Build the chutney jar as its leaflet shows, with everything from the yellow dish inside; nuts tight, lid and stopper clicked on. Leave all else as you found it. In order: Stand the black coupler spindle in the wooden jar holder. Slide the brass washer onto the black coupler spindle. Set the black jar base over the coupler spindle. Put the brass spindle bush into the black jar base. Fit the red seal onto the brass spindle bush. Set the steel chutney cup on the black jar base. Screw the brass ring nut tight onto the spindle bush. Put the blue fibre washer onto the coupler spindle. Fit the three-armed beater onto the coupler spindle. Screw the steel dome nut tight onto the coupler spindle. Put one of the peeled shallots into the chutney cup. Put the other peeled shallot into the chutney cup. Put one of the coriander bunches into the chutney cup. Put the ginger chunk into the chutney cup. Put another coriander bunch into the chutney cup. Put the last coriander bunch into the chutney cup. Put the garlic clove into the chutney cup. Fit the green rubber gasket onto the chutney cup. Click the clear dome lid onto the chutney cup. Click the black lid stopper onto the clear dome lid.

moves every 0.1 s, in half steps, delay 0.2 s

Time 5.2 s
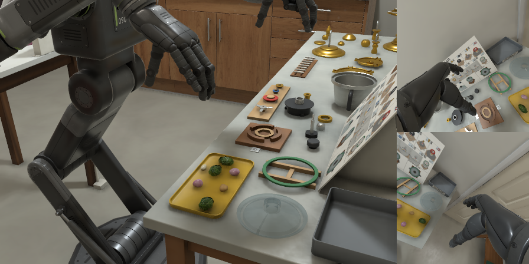C527 R489565424500600499590500457096t515488623i521606624m504606625r487607622l472604602e397552423 L547558499500600500410500544096t515512623i524395624m506394625r490460566l479461559e540546578

L497498497
hold
hold
R500496506 L506508511500502500500t500497501i500506501m500503500e504496513
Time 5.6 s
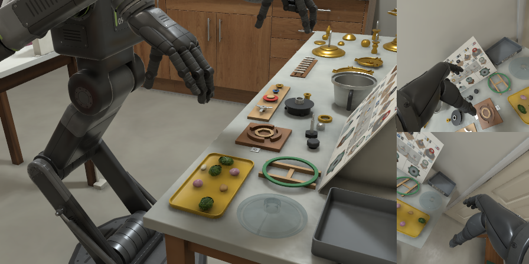C527 R488566422500600500590500457096t515488623i521606624m504606625r487607622l472604602e397552423 L547558497501600500410500544096t515512623i524395624m506394625r490460566l479461559e540546577

L511524514500504500500t500492501i500511501m500508500e508496528
L525548525500506500500t500488501i500514501m500512500e513514549
L535566535500508500500t500489500i500512500m500512500
L542580542500510500500t500488500i500511500m500512500
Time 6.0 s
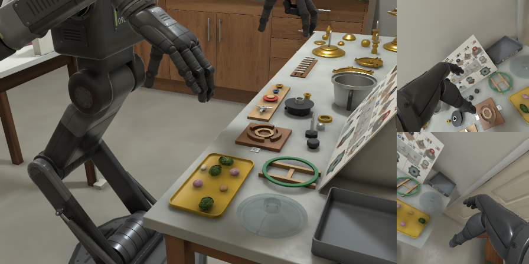C527 R488566423500600500590500457096t515488623i521606624m504606625r487607622l472604602e397552423 L549563499501600500411500546086t515505624i524406626m506401625r490460566l479461559e541546583

L544584544499510501500t500488500i500511500m500512500
L544588547499510501500t500488500i500504500m500512500
L545586545500510500500t500495500i500504500m500505500
L542584542499512499500t500496500i500503500m500504500
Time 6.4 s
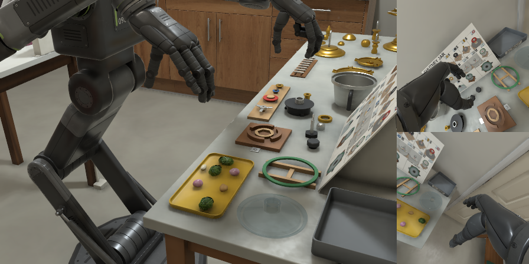C527 R488566423500600500590500457096t515488623i521606624m504606625r487607622l472604602e397552423 L559580508500600500415500552058t515490624i524418626m506416625r490460566l479461559e542557596

L542586542499510499500t500497500
L542588542500510500500t500486499i499508499m500507499r500500498l500500498
L542586542500510500500t500499500i500501500m500501500r500500499l500500501
L541586541499510501500i500499500l500500501
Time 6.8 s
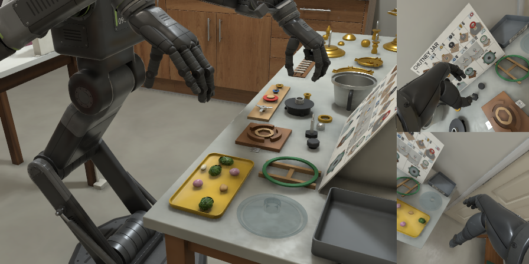C527 R488566423500600500590500457096t515488623i521606624m504606625r487607622l472604602e397552423 L567598516500600500419500558048t515484624i524422625m506421625r490460566l479461559e540566608

L537586540497510500500r500500501
L531574531499508499500i500498500
L521560524500508500500
L511540514
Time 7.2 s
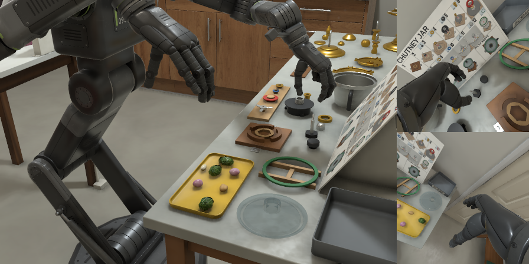C527 R488566423500600500590500457096t515488623i521606624m504606625r487607622l472604602e396552423 L575616523500600500423500564050t515486624i524421625m506421625r490460566l478461560e537573616

L504526507
L501510501499500499500
L499502501
hold
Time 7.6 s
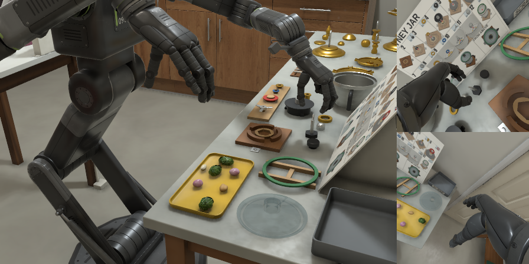C527 R488566423500600500590500457096t515488623i521606624m504606625r487607622l472604602e396552423 L577622525500600500424500566050t515486624i524421625m506421625r490460566l478461560e536575617

hold
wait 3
L499496504
hold
hold
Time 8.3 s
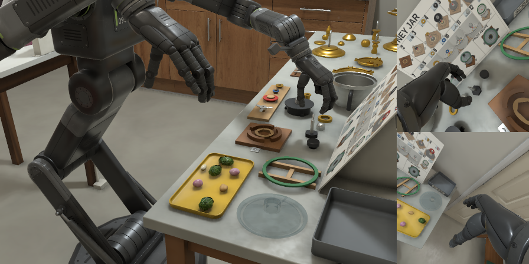C527 R488566423500600500590500457096t515488623i521606624m504606625r487607622l472604602e396552423 L577622525500600500425500566050t515486624i524421625m506421625r490460566l478461560e536575617

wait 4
L501512501t500494500i500505500m500505500
L500526500
L500548500i500505500m500505500
L501556499t500496500i500505500m500505500
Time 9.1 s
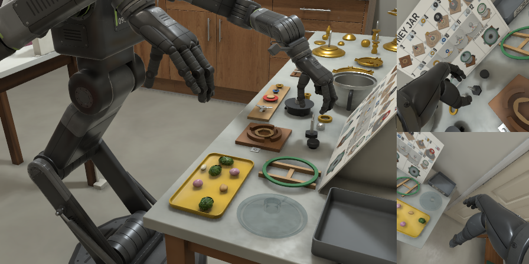C527 R488566423500600500590500457096t515488623i521606624m504606625r487607622l472604602e396552423 L577624525500600500424500566043t515482624i524424625m506424625r490460566l478461560e535576617

L501560501t500496500i500505500m500505500
L500550503i500505500m500505500
L500536503t500496500i500505500m500505500
L499520501t500496500i500505500m500505500
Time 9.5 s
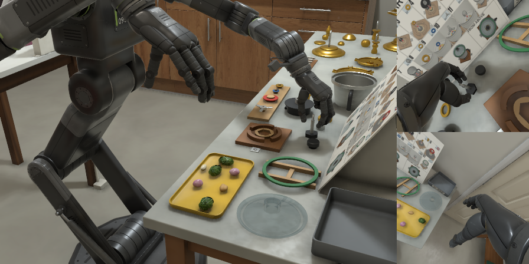C527 R488566423500600500590500457096t515488623i521606624m504606625r487607622l472604602e396552423 L577636524499600500424500566032t515477624i524430625m506430625r490460566l478461560e533581615

L500508503t500496500i500505500m500505500
L499502504t500496500i500505500m500505500
Lt500495500i500505500m500505500
Lt499495500i500505500m500505500
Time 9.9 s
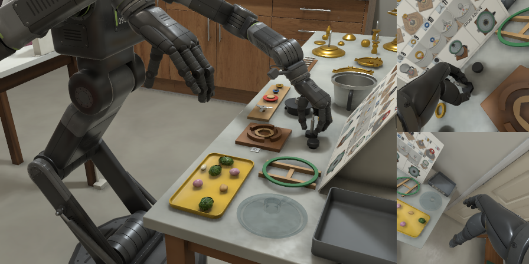C527 R488566423500600500590500457096t515488623i521606624m504606625r487607622l472604602e396552423 L577639524500600500425500566022t516473624i524436626m506436625r490460566l478461560e532582615

Lt499495500i500506500m500505500
Lt500495500i500506500m500505500
Lt500495500i500506500m500505500
Lt500495500i500506500m500505500
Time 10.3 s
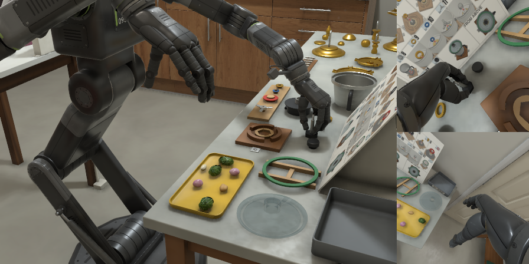C527 R488566423500600500590500457096t515488623i521606624m504606625r487607622l472604602e396552423 L577639524500600500425500566010t515467625i524442626m506442625r490460566l478461560e532582615

Lt500495500i500506500m500505500
Li500502500m500505500
Lt500495498i499503498m500502498l500500499
Lt501491496i498505497m500503497r500500498l501500497
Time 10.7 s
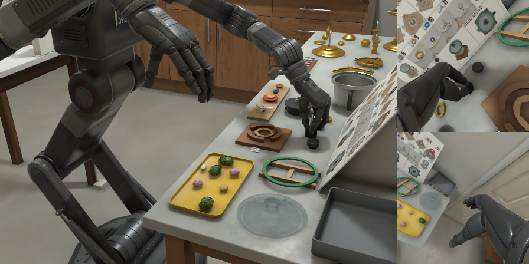C527 R488566423500600500590500457096t515488623i521606624m504606625r487607622l472604602e396552423 L577639524500600500425500566002t515464625i524447626m506447626r490460566l478461560e532582615

Lt501488495i498506497m500504496r500500497
hold
Lm500505498r500500497l501500497
L499492501t501490497r500500497
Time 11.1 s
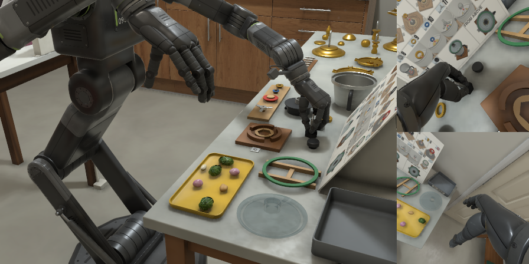C527 R488566423500600500590500457096t515488623i521606624m504606625r487607622l472604602e396552423 L577639524500600500424500566000t515462624i524447625m506446625r490460564l479461557e532582615

L499482501
L490468501500496500500m499506497r500500497l500500498e507486504
L475460500500492500500
L449454497500486500500r500499497l500500498
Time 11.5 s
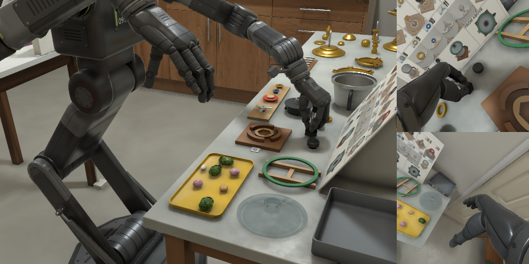C527 R488566423500600500590500457096t515488623i521606624m504606625r487607622l472604602e396552423 L577636524500600500424500565000t515462624i524447625m506446625r490460561l479461554e533581615

L425456496500482500500
L408462496500478500500
L402472496500478500500m500505498r499499499l500499499
L404482497500478500500
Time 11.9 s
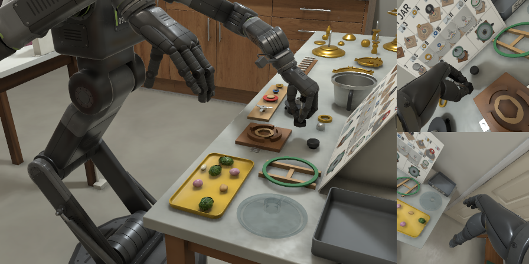C527 R488566423500600500590500457096t515488623i521606624m504606625r487607622l472604602e396552423 L563628523500600500417500555000t515462624i524447625m506447625r490460558l479461553e532582616

L409490497501480501500e492520475
L428502499501484501500r500499499l500499499
L455512497501490501500
L477520500501494501500
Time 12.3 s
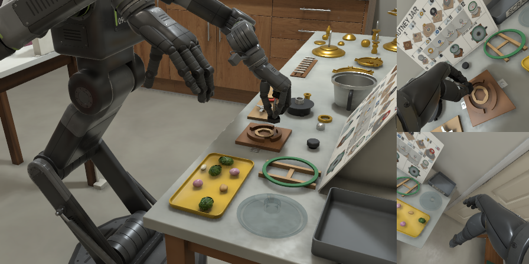C527 R488566423500600500590500457096t515488623i521606624m504606625r487607622l472604602e396552423 L546625522500600499410501543000t515462624i524447625m506447625r490459557l478460552e530586613

L490520501r500499499l500499499
L497514503
L499508501
hold
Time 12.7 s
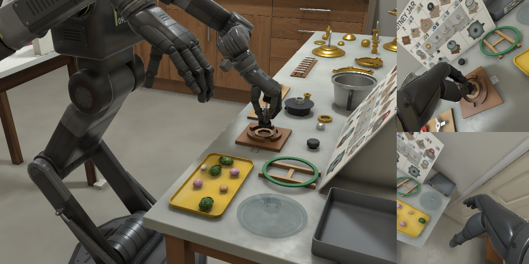C527 R488566423500600499590500457096t515488623i521606624m504606625r487607622l472604602e397552423 L543630522500600500409500541000t515462624i524447625m506447625r490458556l478458551e528589612

hold
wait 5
L501500501500496503500
L501504501501492504500
L503508500504494513500
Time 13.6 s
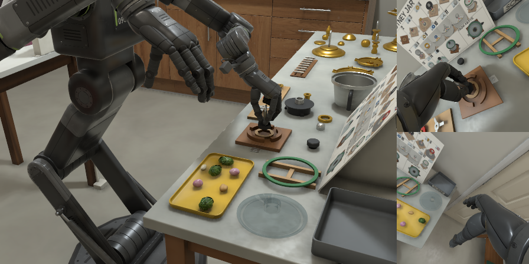C527 R488566423500600500590500457096t515488623i521606624m504606625r487607622l472604602e397552423 L543630522500600500409500541000t515462624i524447625m506447625r490458556l478458550e528589611

L504512499507498518500
L504510499508500517500
L503510500506500511500
L503504500
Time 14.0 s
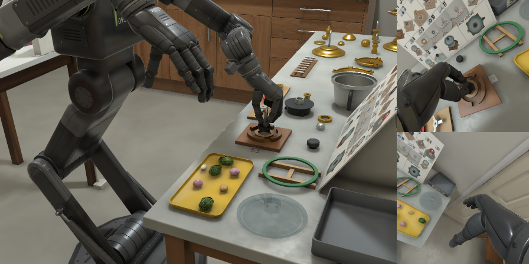C527 R488566423500600499590500457096t515488623i521606624m504606625r487607622l472604602e397552423 L543632522490599504408489537000t515462624i524447625m506447625r490458556l478458550e529589609

L501502501
L501498501
L503500500
L503500500497500494500
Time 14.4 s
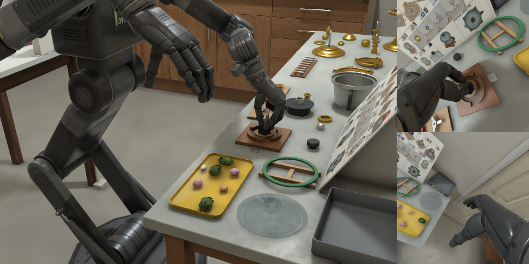C527 R488566423500600499590500457096t515488623i521606624m504606625r487607622l472604602e397552423 L543634522487599505408486537000t515462624i524447625m506447625r490458556l478458550e529589608

L499500501494500489500
L494502506493500484500
L493506507492500483500
L493508507493500484500
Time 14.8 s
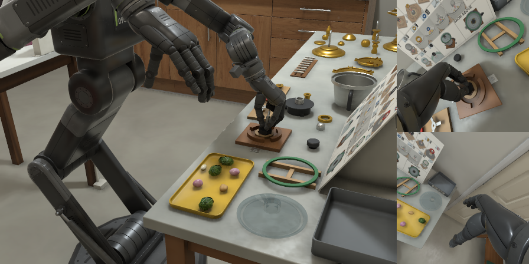C527 R488566423500600500590500457096t515488623i521606624m504606625r487607622l472604602e397552423 L544634521492600503408491537000t515462624i524447625m506447625r490458556l478458550e528590609

L494506506493500487500e496504510
L494506503
L497504503497500497500
hold
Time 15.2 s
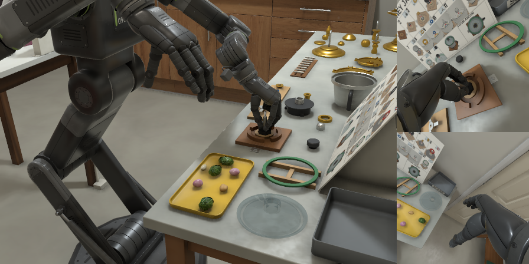C527 R488566423500600499590500457096t515488623i521606624m504606625r487607622l472604602e397552423 L543635522502600498407502538000t515462624i524448625m506447625r490458556l478458550e526591612

hold
hold
L501500501t501492497i499504498m500502498r500499501l500500501
Lt500503499i500493500m500492500r500500503
Lt500515500i502481501m500485500r500502508l501502505
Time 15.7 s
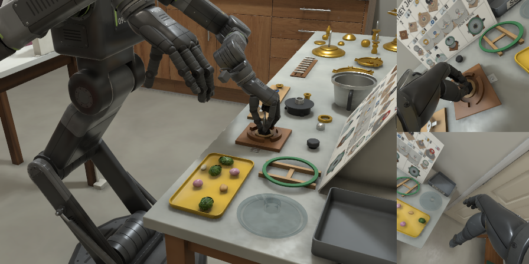C527 R488566423500600500590500457096t515488623i521606624m504606625r487607622l472604602e397552423 L543636522502600498407503537000t515462624i524447625m506447625r490458556l478458551e526591612

L499494501t500519501i501479501m500481501r500502505l501503508
L499482501t500517501i500483500m500483500
L500464503t500508500m500491500r500500502
L500440503t500503500i499498499
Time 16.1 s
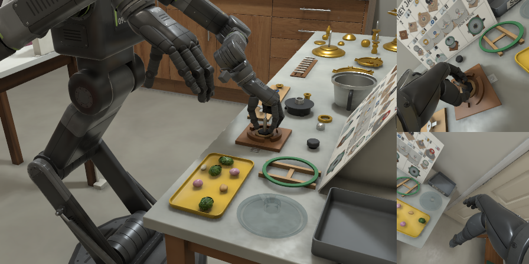C527 R488566423500600500590500457096t515488623i521606624m504606625r487607622l472604602e397552423 L542635522502600498407503538036t515479624i525427626m506428625r490459562l479461558e526591612

L503424508500498500500r500500502
L510434535500490500500r500500502e517472517
L518456569501482501500
L528478596501476501500r500500502
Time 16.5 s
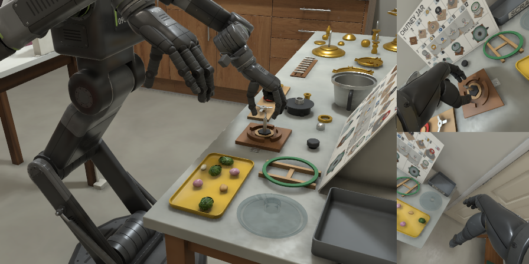C527 R488566423500600500590500457096t515488623i521606624m504606625r487607622l472604602e397552423 L543622524503600497406503535042t515482624i524425625m506425625r490459564l478461559e529587613

L530490609501474501500
L533498615501472501500
L531500613501472501500e480472591
L530502612501474501500e479464589
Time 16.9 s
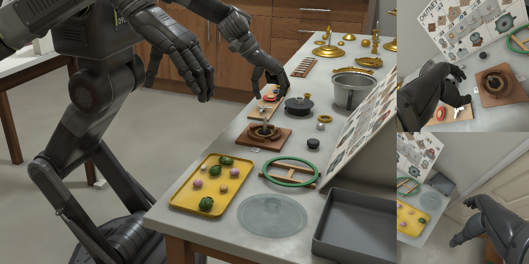C527 R488566423500600500590500457096t515488623i521606624m504606625r487607622l472604602e397552423 L549619545502600499402503518042t515482624i524425625m506425625r490459566l478461559e527583629

L531502610500474500500e473462586
L531506613501472501500e467460586
L533506612501472501500
L533508615501472501500
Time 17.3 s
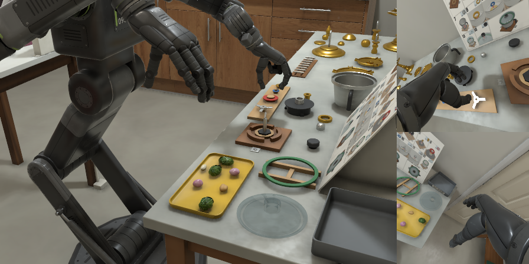C527 R488566423500600500590500457096t515488623i521606624m504606625r487607622l472604602e396552423 L554620565502600499400502501042t515482624i524425625m506425625r490459566l478461559e524578643

L531508613501474501500
L533508612500472500500
L531512607500472500500
L530516606500474500500
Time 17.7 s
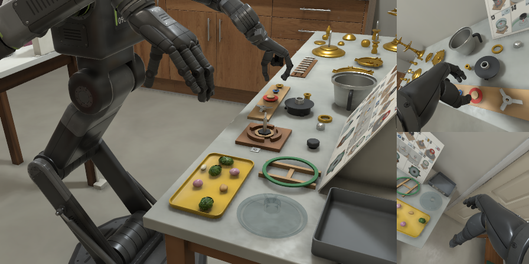C527 R488566423500600499590500457096t515488623i521606624m504606625r487607622l472604602e396551423 L562622591501600500402501480042t515482624i524425625m506425625r490459566l478461559e514566661

L530516603500474503500
L524518581501480501500
L517518559500484500500
L508520531500492500500
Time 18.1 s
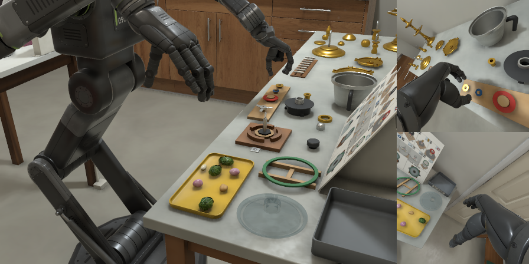C527 R488566423500600499590500457096t515488623i521606624m504606625r487607622l472604602e396551423 L567625610500600500407500463042t515482624i524425625m506425625r490459566l478461559e508556669

L504518513500496500500
hold
hold
L499500499
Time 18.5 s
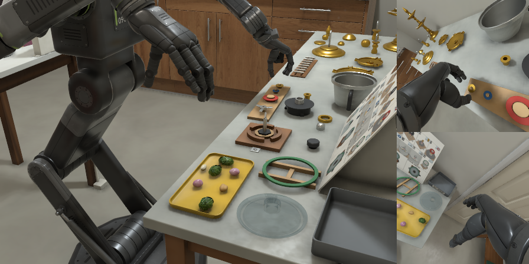C527 R488566423500600499590500457096t515488623i521606624m504606625r487607622l472604602e396551423 L569629615500600500409500459042t515482624i524425625m506425625r490459566l478461559e507556670

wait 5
L501500499
hold
L501498499
hold
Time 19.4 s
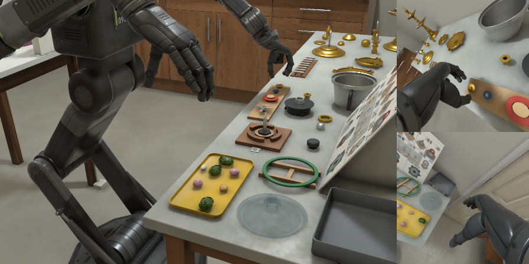C527 R488566423500600499590500457096t515488623i521606624m504606625r487607622l472604602e396552423 L569629614500600500409500459042t515482624i524425625m506425625r490459566l479461559e507556670

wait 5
L500508500
L503518500
L504530501
L506534503
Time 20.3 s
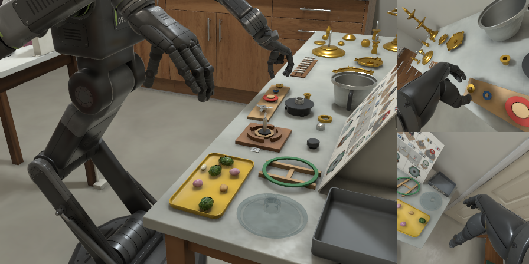C527 R488566423500600499590500457096t515488623i521606624m504606625r487607622l472604602e396551423 L569631614500600500409500459042t515482624i524425625m506425625r490459566l478461559e508557669

L503536503
L501532501
L500522500
L500514500
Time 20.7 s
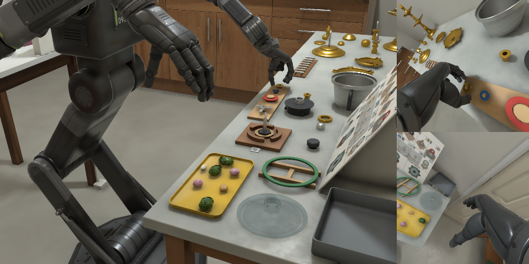C527 R488566423500600499590500457096t515488623i521606624m504606625r487607622l472604602e396552423 L569638615500600500409500459042t515482624i524425625m506425625r490459566l478461559e508561668

hold
hold
hold
hold
Lt500497500i500502500m500502500
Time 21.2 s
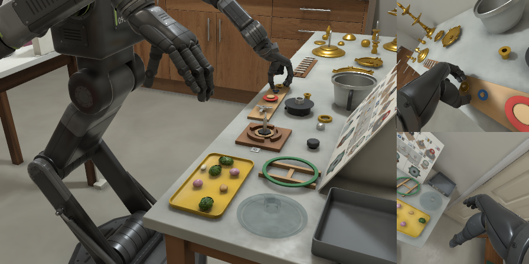C527 R488566423500600499590500457096t515488623i521606624m504606625r487607622l472604602e396551423 L569640615500600500409500459042t515482624i524425625m506425625r490459566l478461559e508562668

L500498500t500492500i500508500m500508500
Lt500488500i500511500m500512500
Lt500489500i500511500m500512500
Lt500498500i500501500m500501500
Lt501494498i499501499m500501499r500500498l500499499
Lt501492497i499502499m500502498r500500497l501500497
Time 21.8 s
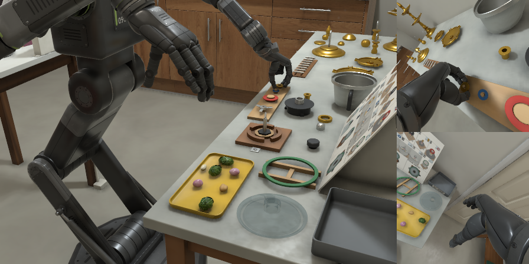C527 R488566423500600499590500457096t515488623i521606624m504606625r487607622l472604602e396551423 L569640615500600500409500459022t515473625i524435625m506436626r490459566l479461559e508562668

Ll501499497
Lt500493499i500505499m500505499r500500497
Lt500494499r500500497l501499498
Lm500504499l500500498
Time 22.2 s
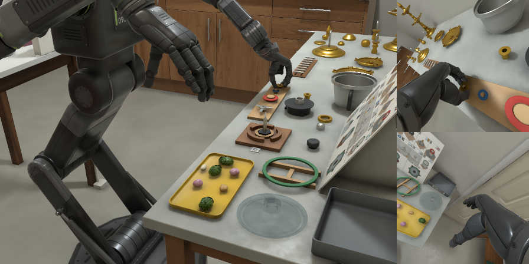C527 R488566423500600499590500457096t515488623i521606624m504606625r487607622l472604602e396552423 L569640615500600500409500459021t515471623i523434625m506435625r490459564l479461557e508562668

Lt500493498r500500497l500500498
hold
Lr500500497l500499498
hold
hold
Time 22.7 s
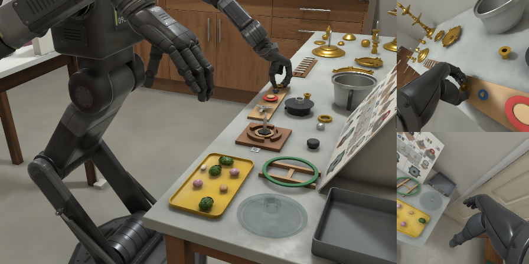C527 R488566423500600499590500457096t515488623i521606624m504606625r487607622l472604602e396552423 L569640615500600500409500459021t515471624i524435625m506435625r490459559l479460553e508562668

L501486499r500499498l500499498
L500472497
L494458480500504500500
L489452458500510500500r499499499e511490494
L482456431500516500500
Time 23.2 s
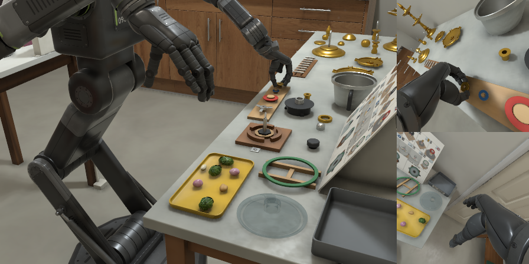C527 R488566423500600499590500457096t515488623i521606624m504606625r487607622l472604602e396552423 L569636614500600500409500459021t515471624i524435625m506435625r490459557l478458551e508560668

L476462408500520500500
L469472395501520501500
L469474395501520501500
L470476394500522500500
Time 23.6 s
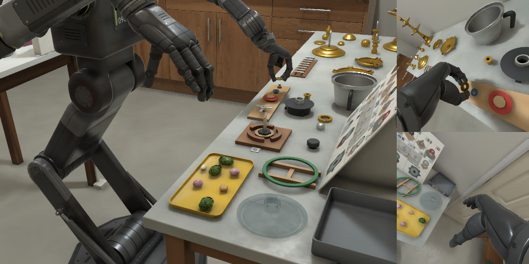C527 R488566423500600499590500457096t515488623i521606624m504606625r487607622l472604602e396551423 L565628599500600500405500470021t515471624i524435625m506435625r490458556l478458551e513565663

L470478397500522500500
L469480395500522500500e538544431
L469480395499520501500e540538424
L470482394499520501500e537536418
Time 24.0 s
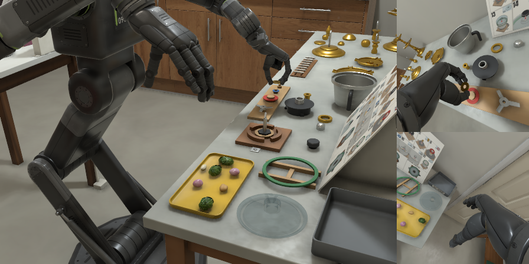C527 R488566423500600499590500457096t515488623i521606624m504606625r487607622l472604602e396552423 L559623578500600500401500485021t515471624i524435625m506435625r490458556l478458551e520575650

L469484393499522501500e533534411
L467484394500522500500e528530409
L469484395500522500500e525524407
L470486397499520499500e521518405
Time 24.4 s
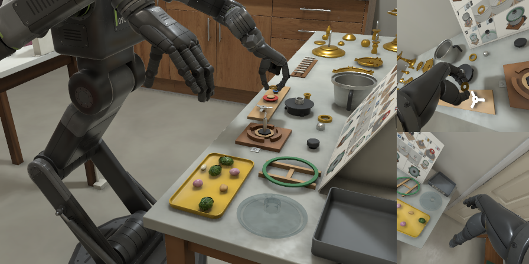C527 R488566423500600499590500457096t515488623i521606624m504606625r487607622l472604602e397552423 L552620556500600500400500500021t515471624i524435625m506435625r490458556l478458551e527582633

L469490395499520499500
L470492400500520500500
L475496412499518501500
L479506434499514501500
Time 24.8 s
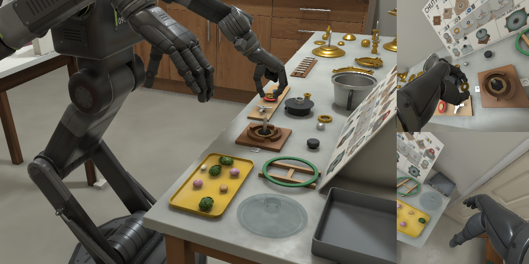C527 R488566423500600499590500457096t515488623i521606624m504606625r487607622l472604602e396552423 L546618535500600500401500514021t515471624i524435625m506435625r490458556l478458551e530585613

L489514460499510499500
L494518483
L497516497
hold
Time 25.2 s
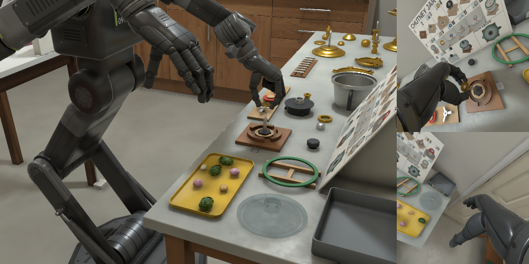C527 R488566423500600500590500457096t515488623i521606624m504606625r487607622l472604602e397552423 L543619522500600500403500523021t515471624i524435625m506435625r490458556l478458551e530587605

L500502503
hold
hold
hold
hold
